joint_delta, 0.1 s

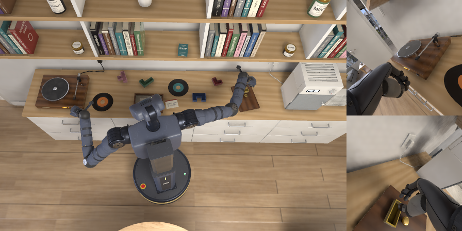R joints 6 71 4 53 39 -64 59, 362 -836 94, 0 1 -100, 6 -100 -1, 12, tips 15 33 125, 24 61 126, 6 60 126, -10 40 66, -22 39 59. L joints -8 43 15 117 13 -76 54, 477 493 118, 24 5 -97, -69 -70 -21, 0, tips 15 -45 123, 24 -51 125, 6 -51 124, -10 -43 56, -22 -42 51. Torso joints 639. Base. Camera -514 47 1829, 41 -12 -91, -28 -96 0

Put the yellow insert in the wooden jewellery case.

R529486482452483520493499t500500500i500501500m500500500r500500500l500500499 L500500500499500500500500t502488495i497507497m500505498r500500500l500500500 B500500500
